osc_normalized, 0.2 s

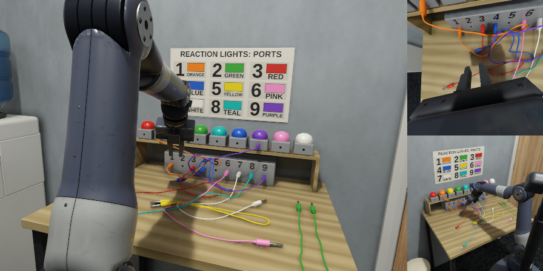R 585 93 955, 49 18 -85, 27 -96 -5, 20. Base. Camera -175 -219 1175, 94 28 -20, 29 -96 3

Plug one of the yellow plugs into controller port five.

[-0.086, 0.025, -0.083, 0.036, -0.047, 0.367, 0.63, 0.000, 0.000, 0.000]
